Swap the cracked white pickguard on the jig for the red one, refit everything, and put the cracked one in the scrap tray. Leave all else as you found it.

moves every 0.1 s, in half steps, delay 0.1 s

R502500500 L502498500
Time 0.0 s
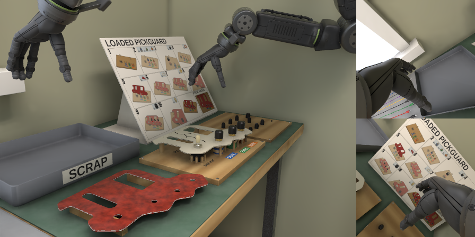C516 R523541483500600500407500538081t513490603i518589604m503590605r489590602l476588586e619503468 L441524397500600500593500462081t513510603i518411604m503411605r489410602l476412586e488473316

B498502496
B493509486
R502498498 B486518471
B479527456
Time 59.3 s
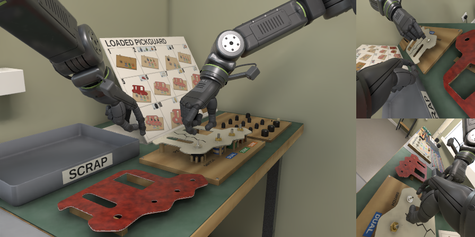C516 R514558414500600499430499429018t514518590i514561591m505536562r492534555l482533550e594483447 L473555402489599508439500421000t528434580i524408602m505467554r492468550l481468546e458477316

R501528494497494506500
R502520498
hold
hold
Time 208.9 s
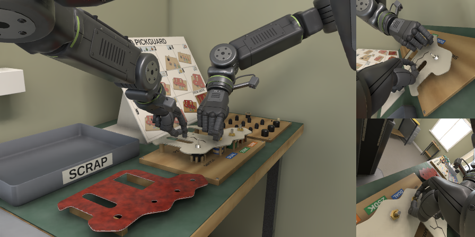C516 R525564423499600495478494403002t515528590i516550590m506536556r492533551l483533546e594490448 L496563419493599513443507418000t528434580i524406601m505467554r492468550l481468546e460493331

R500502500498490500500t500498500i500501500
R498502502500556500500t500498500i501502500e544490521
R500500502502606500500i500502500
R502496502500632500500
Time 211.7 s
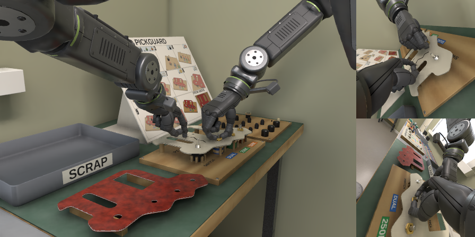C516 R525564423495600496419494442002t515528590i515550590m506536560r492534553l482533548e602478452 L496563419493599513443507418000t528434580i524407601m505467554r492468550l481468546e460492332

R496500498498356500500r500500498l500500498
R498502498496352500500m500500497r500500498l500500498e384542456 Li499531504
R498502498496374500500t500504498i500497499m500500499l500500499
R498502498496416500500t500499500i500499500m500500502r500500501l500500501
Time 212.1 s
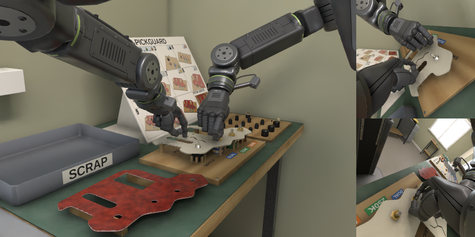C516 R525564423499600495475495403002t515529590i515551590m506536557r492534551l482533546e594490449 L496563419493599513443507418000t528434580i524407601m505467554r492468550l481468546e460492332

R498500498498480500500i500501500m500500502 Li499531505
R498500500500548500500t500498500i500502500e543496516
R500498500500600500500 Li499531505
R502496500500630500500i500501500e609470539
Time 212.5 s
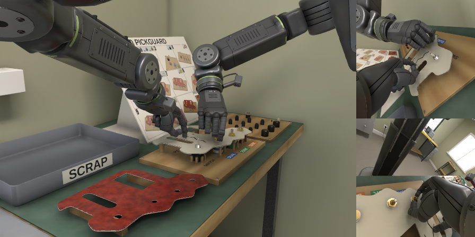C516 R524564423500600494501494400005t515527590i515552590m506536558r492534552l482533547e587491446 L496563419493599513443507418000t528434580i525406601m505467554r492468550l481468546e460492332

R504496502498642502500
R504500502498644502500i500499500e562420527
R502500502498624504500t500500501i500497502m500500505r500500504l500500503
R502498502496582504500t500503500i499500501m500500504r500500503 Li498532504
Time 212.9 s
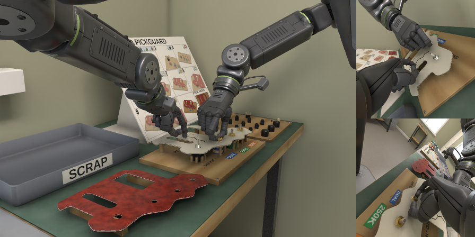C516 R525565424497600497436496423006t514526590i515553590m506536558r492534552l482533547e602485451 L496563419493599513443507418000t528434580i525406601m505467554r492468550l481468546e460492332

R500496500496522504500t501507498i501497499m500500501r499500500l500500501
R500496498498456502500t501510496i501494496m500500497r500500497l500500498e520554500
R498496498500404500500l501500498
R496498498500370500500t501509496i501494498m500500497r500500498l501500498e456584479
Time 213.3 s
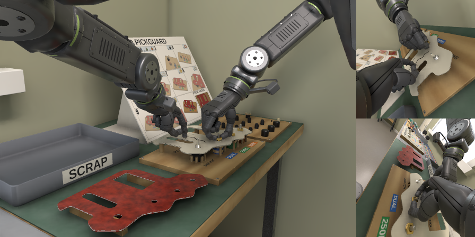C516 R525564424495600497418494443003t515528590i515551590m506536560r492534553l482533548e603479452 L496563419493599513443507418000t528434580i525407601m505467554r492468550l481468546e460492332

R496500498498356500500m500500497r500500498l501501498
R496500498496352502500i501493497r500500498l500500498e388540456
R498502496496372500500t500504498i500496498m500500499r500500499l500500499
R498502496496414500500t499500500i500499500m500500502r500500501l500500501
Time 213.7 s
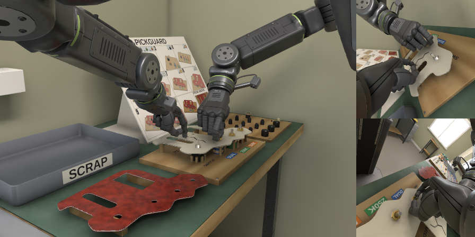C516 R525564424498600496465495407002t515530590i515551591m506536557r492534551l483534546e594490449 L496563419493599513443507418000t528434580i524407602m505467554r492468550l481468546e460492332

Rt500499500i500501500m500500502
Rt500499500i500502500l500500501
Rt500498500i500503500
Rt500497501i500503500
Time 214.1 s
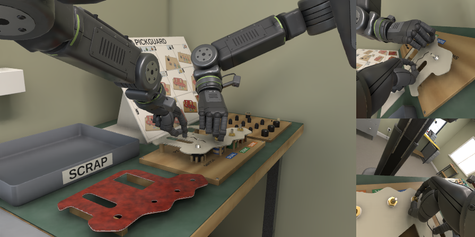C516 R525564423500600493511493401004t515527590i515552591m506536558r492534551l482534546e585492445 L496563419493599514443507418000t528434580i525407601m505467554r492468550l481468546e460492332

hold
Rt500499500
R500500502t500499499m500500501r500500501l500500501
Rt500498500i500501501m500500503r500500502
Ri499501501l500500501
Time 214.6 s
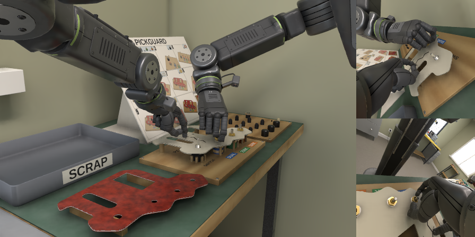C516 R525564423501600493511493401008t515525590i515555591m506536558r492534552l482534547e585492444 L496563419493599513443507418000t528434580i525407601m505467554r492468550l481468546e460492332

Rm500500503r500500502l500500501
Rt500499500l500500501
Ri500501500r500500502l500500501
Rl501499502
hold
Rl500500501
hold
Li498531504
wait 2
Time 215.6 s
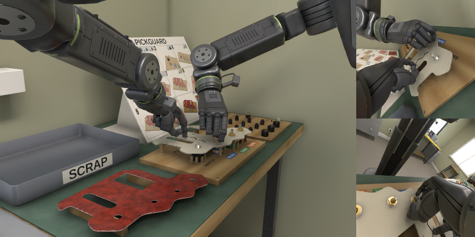C516 R525564423501600493511493401011t515522590i514557592m506536562r492534556l482533550e585491444 L496563419493599513443507418000t528434580i525407601m505467554r492468550l481468546e460492332

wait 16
R498500502500542500500e534490518
R498498502500586500500t500503499i500497499m500500499r500500499 Li498530505
R500496502500624500500t500502500i500498500m499500500r499500500e604472543
R504496502500640500500t500503499i500497499
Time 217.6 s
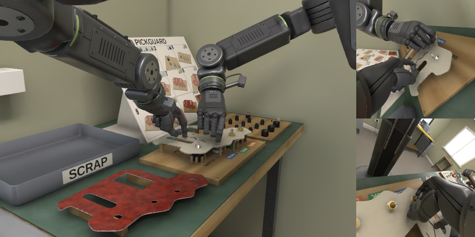C516 R524564423499600494488494401010t515524590i514556591m506536562r492534555l482533550e588491446 L496563419493599514443507418000t528434580i524406601m505467554r492468550l481468546e460492332

R506498505498648502500t500500501i500500501e587432533
R504500504498642504500t500501499i500498499 Li498531505
R502498504495606506500t500500501i500498501
R500496502496554504500t500503500i501496500 Li499531504
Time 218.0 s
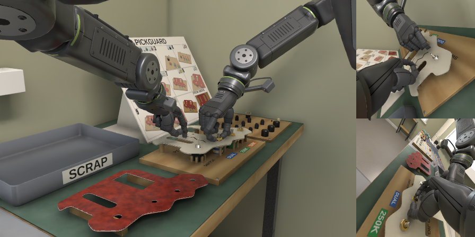C516 R525565424496600498423496436007t515525590i515554591m505536562r491534555l482533550e602482452 L496563419493599513443507418000t528434580i524406601m505467554r492468550l481468546e460492332

R500496498496484502500t500500501i500499500e522530502
R498496496500426500500i500498500 Li499532504
R498498498500386500500t500499500e485598486
R498500500498364500500t501504498i501495498m500501499r500500499l501500499
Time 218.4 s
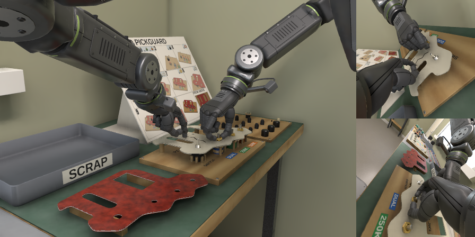C516 R525564423496600497427494432006t515525591i515552592m505536562r491534555l482533550e603480452 L496563419493599514443507418000t528434580i524407601m505467554r492468550l481468546e460492332

R498502498496356500500t501508496i502492496m501500497r500500497l501500498e401554462
R498502498496356500500t501508496i502490495m501500498r500500498
R500500498496392500500t500505498i501494497
R500498500498440500500t499499500i499500499m500500502r500500501l500500501
